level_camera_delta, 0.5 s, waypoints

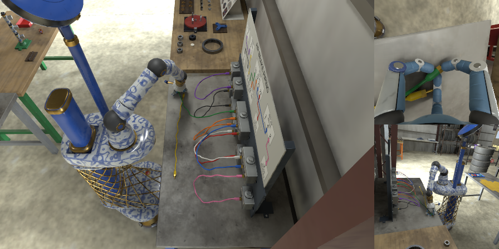R -105 1303 1252, -14 91 38, 66 -20 73, 17, tips 0 -15 130, 17 9 132, -12 9 130. Base. Camera 1305, -2 81 59, 100 3 0

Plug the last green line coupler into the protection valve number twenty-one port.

R499491501538503514483t500503500i493496498m505494498 B500500500
